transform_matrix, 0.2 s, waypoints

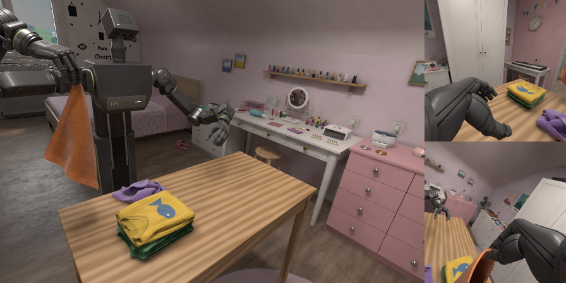R 489 -286 1283, 15 40 -90, 71 59 38, 0, tips 11 31 105, 14 42 105, 4 43 107, -10 38 102, -23 39 92. L 521 207 1012, -7 -71 -70, -95 26 -17, 60, tips 12 -3 105, 18 -75 106, 3 -75 105, -11 -76 102, -23 -75 92. Base. Camera 1210 -434 1387, -67 64 -37, 66 75 8
right matrix: -0.685 0.713 0.149 0.489 0.701 0.590 0.401 -0.286 0.198 0.379 -0.904 1.283; gripper: 0.000; thumb: 0.011 0.031 0.105; index: 0.014 0.042 0.105; middle: 0.004 0.043 0.107; ring: -0.010 0.038 0.102; little: -0.023 0.039 0.092
left matrix: -0.305 -0.950 -0.066 0.521 -0.652 0.259 -0.713 0.207 0.694 -0.174 -0.698 1.012; gripper: 0.060; thumb: 0.012 -0.003 0.105; index: 0.018 -0.075 0.106; middle: 0.003 -0.075 0.105; ring: -0.011 -0.076 0.102; little: -0.023 -0.075 0.092
base: 0.000 0.000 0.000

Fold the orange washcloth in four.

right matrix: -0.684 0.714 0.147 0.490 0.702 0.591 0.398 -0.282 0.197 0.376 -0.905 1.283; thumb: 0.015 0.050 0.098; index: 0.016 0.031 0.101; middle: 0.004 0.036 0.104
left matrix: -0.305 -0.950 -0.066 0.522 -0.649 0.258 -0.716 0.210 0.697 -0.175 -0.695 1.012; thumb: 0.012 -0.003 0.104; middle: 0.003 -0.076 0.105; little: -0.023 -0.078 0.090
base: 0.007 0.042 0.002
